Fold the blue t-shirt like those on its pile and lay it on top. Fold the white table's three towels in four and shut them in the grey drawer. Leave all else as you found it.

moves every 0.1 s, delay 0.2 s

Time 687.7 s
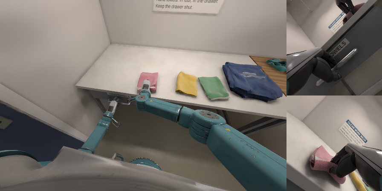C550 R506623370512581558516441579002t509532624i521546624m503551628e555578283 L450660361513565575489576436026t515473624i521432625m504433625e435609250 E512552

Lt500496500i500504500m500505500
Lt500496500i500504500m500505500
Lt500495500i500504500m500505500
Lt500495500i500504500m500506500
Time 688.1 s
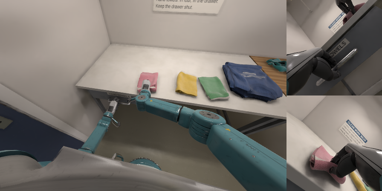C550 R506623370512581558516441579002t509532624i521547624m503551628e555578283 L450660361513565575489576436016t515468625i521436625m504439626e435609250 E512552

Lt500495500i500504500m500506500
Lt500495500i500504500m500506500
Lt500500499i500505500m500505499
L500500500t500501499i500505500m500501499
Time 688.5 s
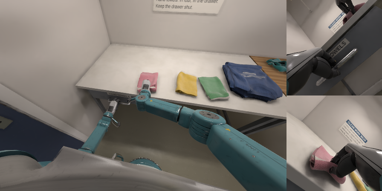C550 R506623370512581558516441579002t509532624i521547624m503551628e555578283 L450660361513565575489576436005t515463625i521441625m504445626e435609250 E512552

Li500505500
Lt500498499i500501499m500502499
Lt501484495i499508496m500506497
Lt503472488i499516492m501511495
Lt505465482i498522489m501514493
